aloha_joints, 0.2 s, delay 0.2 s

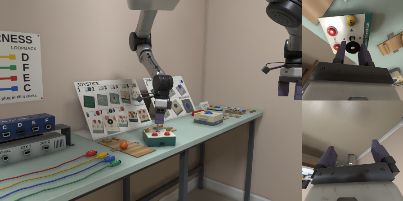R joints 59 -6 -88 50 62 -74 60, 537 87 247, 0 0 -100, 0 100 0, 94. L joints -23 52 -57 113 8 -61 61, 49 279 102, -7 4 -100, 9 100 3, 36. Torso joints 736. Base. Camera -45 -825 362, 5 99 -15, 100 -5 1
[-0.394, 0.901, -0.994, 1.969, 0.139, -1.071, 1.063, 0.38, 1.022, -0.101, -1.537, 0.877, 1.083, -1.299, 1.039, 1.00, 0.736, 0.000, 0.000, 0.000]

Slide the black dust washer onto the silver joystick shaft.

[-0.394, 0.894, -0.994, 1.955, 0.137, -1.062, 1.063, 0.29, 1.022, -0.101, -1.537, 0.877, 1.083, -1.299, 1.039, 1.00, 0.736, 0.000, 0.000, 0.000]
